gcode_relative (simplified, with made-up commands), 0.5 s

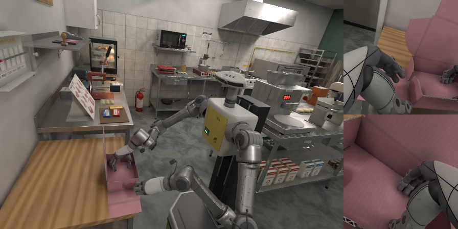R 657 -57 18, 0 0 -100, 100 2 1, 58, tips 12 12 133, 25 87 135, 7 87 135, -12 89 131. L 569 164 101, 17 -76 -62, -97 -25 4, 47, tips 13 -19 134, 25 -82 135, 6 -82 136, -11 -82 131. Base. Camera 731 831 785, -33 -85 -40, -94 31 13

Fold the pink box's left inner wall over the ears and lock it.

T1 G91 G1 X0.1 Y0.1 Z0.5 A0.0 B0.0 C0.0 S58.2
T2 G91 G1 X-53.4 Y52.0 Z-68.0 A-6.4 B-3.7 C14.3 S54.0
T2 M100 (thumb) -0.6 2.9 0.0
T2 M100 (index) 0.0 -4.7 0.0
T2 M100 (middle) 0.1 -4.8 0.1
T2 M100 (ring) 0.0 -4.7 0.0
